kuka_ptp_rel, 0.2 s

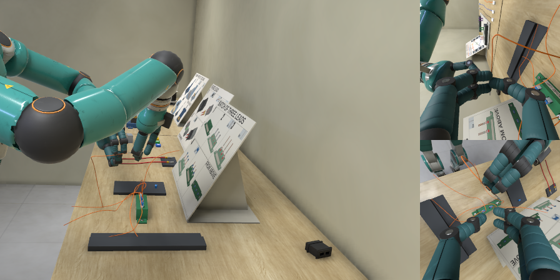R joints 75 51 -42 99 100 -87 -9, 464 -70 181, -14 49 -86, 39 83 41, 11, tips 0 -15 146, 12 14 146, -12 13 146. L joints 64 59 -69 129 5 -17 56, 417 -41 165, 37 -89 -25, -3 26 -97, 0, tips 0 7 130, 12 -4 132, -12 -4 132. Torso joints 450. Base. Camera 421 -1020 435, 21 95 -22, 98 -19 9

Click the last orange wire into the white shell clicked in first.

R: PTP_REL {A1 -3.16, A2 2.58, A3 -0.64, A4 6.38, A5 -5.03, A6 1.69, A7 -7.11}
R: GRIP(11.2)
L: PTP_REL {A1 -2.69, A2 0.51, A3 2.04, A4 -1.57, A5 2.24, A6 3.13, A7 2.94}
